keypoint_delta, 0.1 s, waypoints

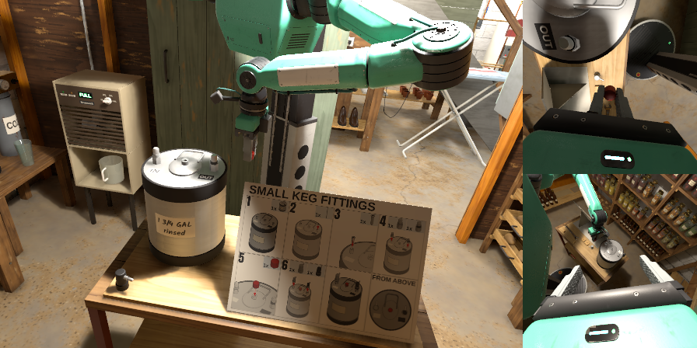R -224 -62 1099, 30 66 -69, -68 -37 -64, 110. L 0 399 805, -1 100 8, 31 -8 95, 21. Base. Camera 687, 4 49 87, 100 -8 0

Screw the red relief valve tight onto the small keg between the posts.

R500500501500500499500500499 L479482498490500488505497527
